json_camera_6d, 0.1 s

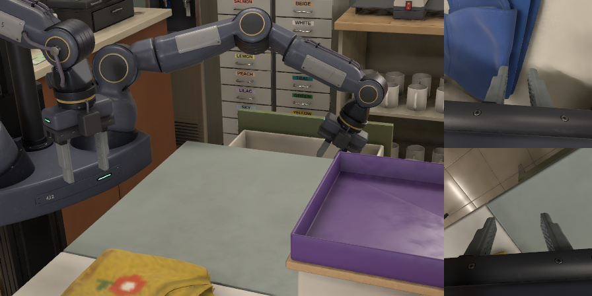R -238 36 1119, 4 92 40, 74 -30 60, 59. L 250 41 1580, -42 78 47, 87 49 -3, 27. Base. Camera 760, -4 -92 -40
{"right": {"position": [-0.238, 0.036, 1.119], "rotation": [-0.671, -0.271, 0.690, 0.740, -0.298, 0.603], "gripper": 0.059}, "left": {"position": [0.250, 0.041, 1.580], "rotation": [0.251, -0.398, 0.883, 0.872, 0.488, -0.028], "gripper": 0.027}, "base": [0.000, 0.000, 0.000]}

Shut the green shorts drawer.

{"right": {"position": [-0.237, 0.036, 1.119], "rotation": [-0.671, -0.270, 0.690, 0.740, -0.298, 0.602], "gripper": 0.059}, "left": {"position": [0.252, 0.026, 1.574], "rotation": [0.272, -0.397, 0.877, 0.888, 0.455, -0.069], "gripper": 0.030}, "base": [0.000, 0.000, 0.000]}
